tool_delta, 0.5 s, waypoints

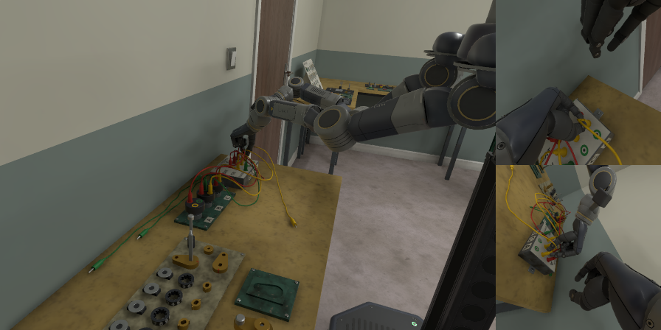R 51 375 1265, -60 80 1, -45 -32 -83, 8, tips 15 30 124, 15 63 125, 6 44 74, -10 40 66, -22 39 60. L 16 452 1145, 6 99 8, 77 0 -64, 0, tips 16 -37 124, 16 -55 125, 7 -44 64, -10 -42 58, -22 -41 52. Base. Camera 1333, 2 40 91, 100 -6 0

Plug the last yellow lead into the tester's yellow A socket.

R500500499500500500501t500500500i500500500m500500500l500500501 L503500499499500500500t500493498i501507498m500500501r500500500l501501501 B500500500
